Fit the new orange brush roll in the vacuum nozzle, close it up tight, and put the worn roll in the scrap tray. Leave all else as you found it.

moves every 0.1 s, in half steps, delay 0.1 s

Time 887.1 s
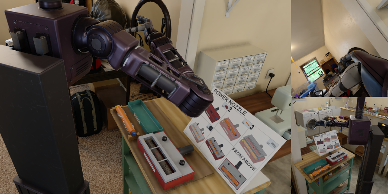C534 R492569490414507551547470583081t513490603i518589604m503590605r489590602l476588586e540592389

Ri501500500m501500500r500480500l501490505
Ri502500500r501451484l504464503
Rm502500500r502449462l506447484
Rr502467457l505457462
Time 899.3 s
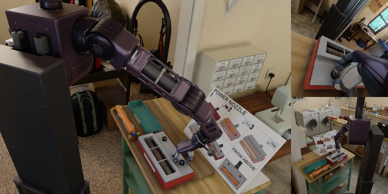C534 R550695418500600500402500518032t512517604i520561606m506561605r492534556l482533550e538600397

R496498501502622499500
R496498501500620500500e493466432
R496498501502620499500
R496498501502620499500
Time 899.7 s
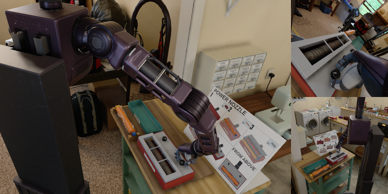C534 R550695418500600500447500585032t512517604i520561606m506561605r492534556l482533550e537594383

R492500501500620500500
R492500501500620500500
R494500500500622500500
R496498500499620498500e338596437
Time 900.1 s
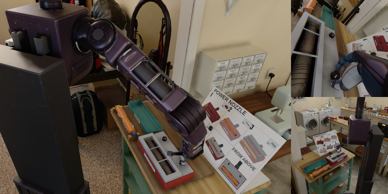C534 R550695418499600500526500596032t512517604i520561606m506561605r492534556l482533550e528594368

R497498499499618498500
R498496501499620498500
R497498503499612498500
R496500506497600499500e386586588
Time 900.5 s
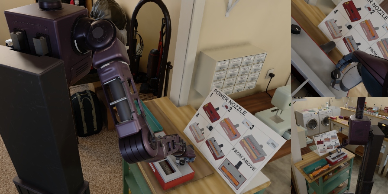C534 R550695417499600501589501547032t512517604i520561606m506561605r492534556l482533550e496614362

R496500506497572497500e438552572
R498498507497536497500
R500496506499510496500
hold
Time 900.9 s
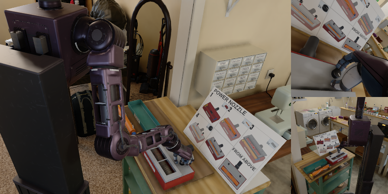C534 R550695417499600500600501497032t512517604i520561606m506561605r492534556l482533550e481626374

R499498503
Rt500505500i500494500m500495500
R500498504
R501498504500498500500i500494500m500495500
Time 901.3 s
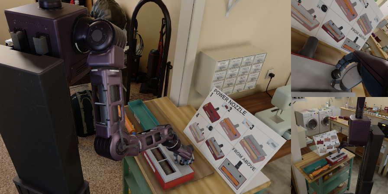C534 R550695417500600500600500497030t512518604i520560606m506560605r492534556l482533550e480626374

Rt500504500i500496500m500496500
R501500502500496500500t500504500
R499500503500494500500t501508498i499495498m500495498
R499500503500488500500t503527489i498486495m499487494r500500498l500500498
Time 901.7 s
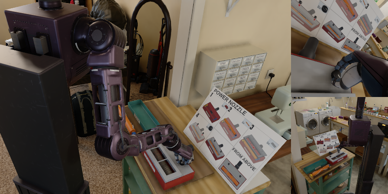C534 R550695418500600500600500498020t512522605i520554606m506555606r492534556l482533550e481626374

R499500503500476500500t506540477i497478490m499480489
R501498502500460500500t505537480i497480491m499482490r500500497l501500498
R503498501500428500500t504535482i498480492m501483491l501500498
R503498501500398500500t502533483m503485493r500500498
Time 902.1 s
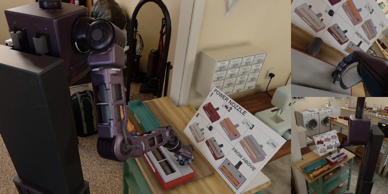C534 R550695418500600500599500514015t515525604i516553605m501552604r492534554l482533548e484623370

R500498504500380500500t499528487i502484494m500487494r500500498l500500498
R500498504500378500500t498526489i502485495m502489495r500500498l500500498
R500500504500376500500t496520493i502488497m502492497r500500498
R500500504500376500500t496516495i500493498m500494498r500500498l500500498
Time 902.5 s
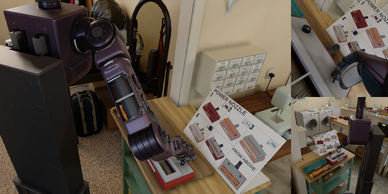C534 R550695418501600500564500577016t514524604i519552605m505552605r492534551l483533546e511604360

R501498504500376500500t498512497i499497499m500496499r500500498l500501498e617446594
R503496501500378500500t499510498i499500500m500498500r500500498
R503498501499376503500t499508498m500499500r500501498
R504498500496378501500t499510498r500501499l500501500
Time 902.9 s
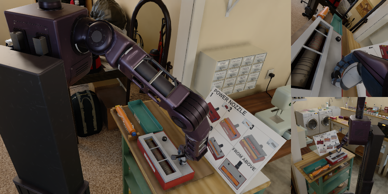C534 R550695418501600501486499599018t512521604i520551605m505552605r492534549l482533544e535592375

R503498501496376501500t499512497i500497499m500497498
R501498504497378499500t499513497i499494498m500495498r499501499l500501500
R500498504498376501500t499514496i499492497m500493497l500501499
R500498504500378500500t499515495i498491497m500492497
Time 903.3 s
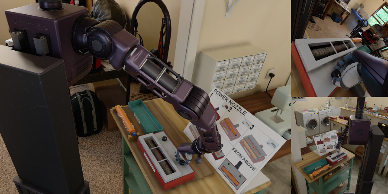C534 R550695417500600501417500556018t512524604i521553606m505554605r492535548l482534544e539596390

R500498504499378498500r500501499
R500498504499376498500t500517494m499491496
R500498504499376498500i498491497
R500498504500374500500t500518494i498490497m499490496
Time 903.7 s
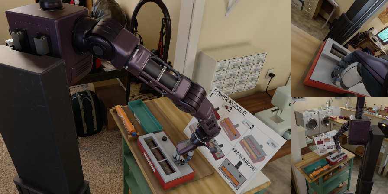C534 R550695417500600501402500478017t512524604i520553605m506554605r491536547l482535543e540599402

R500498504500376500500t501520493i498489496
R500498504499376498500m500489495
R498498505499376498500
R498498505500376500500m500490496
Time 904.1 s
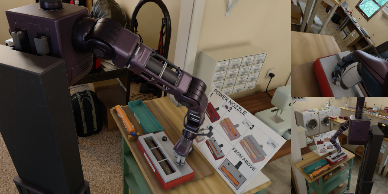C534 R550695417500600500451500413017t511524604i520553605m505554605r491536547l482535543e541597407

R500498504500378500500
R499498503502382499500t501518494i499490497
R497498503502394499500i499491497m500491496
R497498503500414500500t502517494
